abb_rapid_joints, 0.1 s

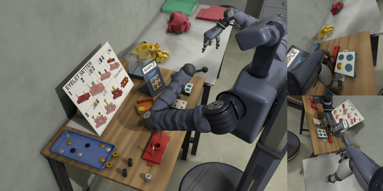R joints 43 83 -29 104 114 -79 -45, 442 -376 152, 0 0 -100, 43 90 0, 57, tips 15 -3 125, 15 96 125, 6 43 74, -10 40 66, -22 39 59. L joints 57 13 -69 115 33 -91 51, 440 -81 37, 0 0 -100, -84 55 0, 28, tips 16 -17 110, 16 -77 111, 6 -43 70, -10 -41 61, -21 -40 56. Torso joints 611. Base. Camera -163 919 1004, 49 -56 -67, -75 -66 0
T_ROB_R: MoveAbsJ [43.4,82.6,-29.1,104.1,114.2,-78.8,-45.0], vmax, fine, tool0;
T_ROB_R: g_MoveTo 57.5;
T_ROB_R: Set_thumb [15.3,-2.8,124.8];
T_ROB_R: Set_index [15.4,96.1,125.3];
T_ROB_R: Set_middle [6.2,43.2,74.0];
T_ROB_R: Set_ring [-9.7,40.0,65.7];
T_ROB_R: Set_little [-21.5,39.1,59.3];
T_ROB_L: MoveAbsJ [56.8,12.7,-69.4,114.8,33.2,-90.5,51.0], vmax, fine, tool0;
T_ROB_L: g_MoveTo 28.0;
T_ROB_L: Set_thumb [15.8,-17.1,109.8];
T_ROB_L: Set_index [15.7,-76.9,110.8];
T_ROB_L: Set_middle [6.2,-43.3,70.3];
T_ROB_L: Set_ring [-9.8,-41.5,61.2];
T_ROB_L: Set_little [-21.4,-39.6,55.8];
Set_torso [611.4];
Set_base [0.0,0.0,0.0];

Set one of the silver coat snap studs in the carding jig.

T_ROB_R: g_MoveTo 57.7;
T_ROB_R: Set_thumb [15.4,-3.0,124.7];
T_ROB_R: Set_index [15.6,96.4,125.8];
T_ROB_R: Set_middle [6.2,43.2,74.1];
T_ROB_R: Set_little [-20.8,39.2,58.7];
T_ROB_L: MoveAbsJ [56.9,18.6,-65.6,119.2,36.9,-92.2,50.3], vmax, fine, tool0;
T_ROB_L: g_MoveTo 45.9;
T_ROB_L: Set_thumb [16.8,-4.1,123.8];
T_ROB_L: Set_index [14.8,-88.1,124.9];
T_ROB_L: Set_middle [6.2,-43.9,73.2];
T_ROB_L: Set_ring [-9.8,-41.5,63.2];
T_ROB_L: Set_little [-21.1,-39.4,58.0];
